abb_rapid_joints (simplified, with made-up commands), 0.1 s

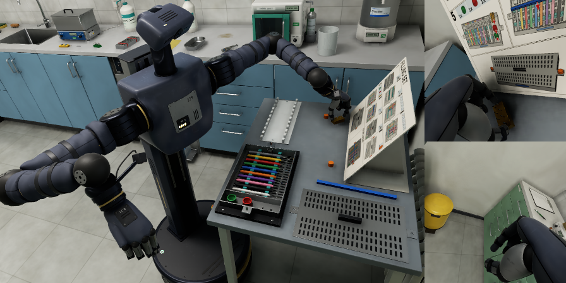R joints 107 88 -83 118 83 -78 31, 459 -401 1083, 0 0 -100, 100 0 0, 5, tips 15 33 124, 16 61 125, 6 44 74, -10 40 66, -21 39 59. L joints 107 95 -115 118 48 -83 93, 414 538 910, 0 0 -100, -43 -90 0, 25, tips 15 -19 124, 15 -76 126, 6 -43 74, -10 -40 66, -22 -40 59. Torso joints 653. Base. Camera 924 -531 1707, -62 48 -61, 68 72 -13
T_ROB_R: MoveAbsJ [107.0,88.0,-83.2,118.0,83.0,-78.5,30.6], v10, fine, tool0;
T_ROB_R: g_MoveTo 4.7;
T_ROB_R: Set_thumb [15.0,32.6,124.5];
T_ROB_R: Set_index [15.7,61.1,125.1];
T_ROB_R: Set_middle [6.2,43.5,74.1];
T_ROB_R: Set_ring [-9.7,40.1,66.0];
T_ROB_R: Set_little [-21.1,39.3,59.5];
T_ROB_L: MoveAbsJ [106.7,94.5,-115.0,117.6,47.7,-83.3,92.6], v10, fine, tool0;
T_ROB_L: g_MoveTo 25.3;
T_ROB_L: Set_thumb [15.3,-19.3,124.2];
T_ROB_L: Set_index [15.3,-75.6,125.5];
T_ROB_L: Set_middle [5.8,-43.5,74.3];
T_ROB_L: Set_ring [-10.0,-40.4,65.8];
T_ROB_L: Set_little [-21.5,-39.5,59.5];
Set_torso [653.4];
Set_base [0.0,0.0,0.0];

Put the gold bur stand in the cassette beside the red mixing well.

T_ROB_R: g_MoveTo 4.9;
T_ROB_R: Set_thumb [15.1,32.4,124.5];
T_ROB_R: Set_index [15.6,61.1,125.0];
T_ROB_R: Set_middle [6.1,44.1,73.2];
T_ROB_R: Set_ring [-9.7,40.7,65.2];
T_ROB_R: Set_little [-20.9,39.3,59.5];
T_ROB_L: g_MoveTo 19.8;
T_ROB_L: Set_thumb [15.3,-21.8,124.2];
T_ROB_L: Set_index [15.3,-70.0,125.6];
T_ROB_L: Set_middle [5.7,-43.5,74.4];
T_ROB_L: Set_ring [-9.8,-40.1,65.0];
T_ROB_L: Set_little [-21.3,-39.5,59.6];
